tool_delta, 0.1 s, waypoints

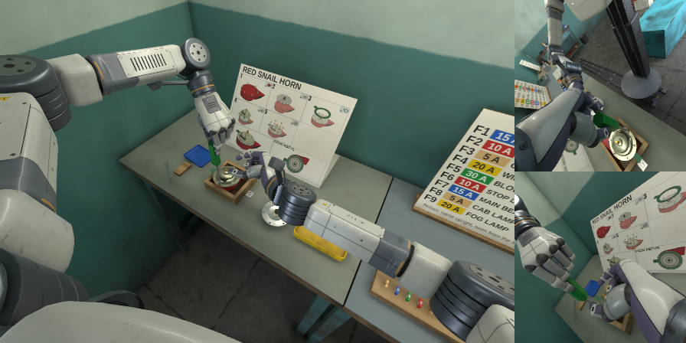R -57 482 461, -89 31 33, 35 0 94, 23, tips 15 20 124, 16 73 126, 6 43 74, -10 40 66, -21 39 60. L -114 441 484, -2 100 -1, -56 0 83, 11, tips 16 -28 124, 16 -63 126, 6 -45 63, -10 -42 56, -22 -41 51. Base. Head 24 48. Camera 647, 0 74 67, 100 0 0

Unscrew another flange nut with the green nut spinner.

R500500499500500500501t500500500i499501500m500500500r500500500l501500499 L500502499501499444489t502481494i503519494m500500501r500501501l501501501 B500500500 E499500
